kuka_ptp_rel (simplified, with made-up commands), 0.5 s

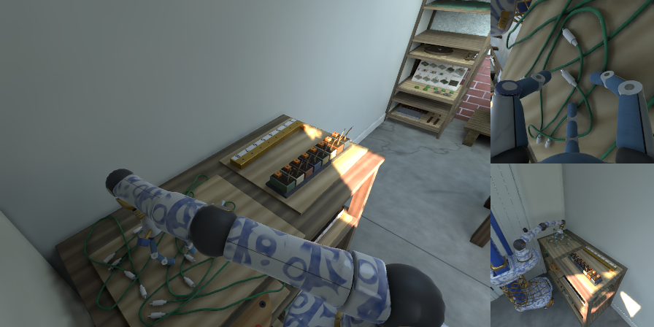R joints -30 78 -46 35 38 113 -14, 541 148 879, -56 -18 -81, 77 24 -59, 68, tips 0 -45 147, 35 20 146, -36 21 147. Torso joints 519. Base. Camera 97 315 1537, 56 -54 -63, -71 -70 -3

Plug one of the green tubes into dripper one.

PTP_REL {A1 -10.24, A2 -11.24, A3 -4.67, A4 25.56, A5 1.45, A6 -18.76, A7 -7.76}
GRIP(102.3)
SET_thumb({thumb_x 0.0, thumb_y -2.1, thumb_z 0.4})
SET_index({index_x 10.3, index_y 7.1, index_z -1.4})
SET_middle({middle_x -6.1, middle_y 3.9, middle_z -0.8})
SET_torso({t1 -0.9})
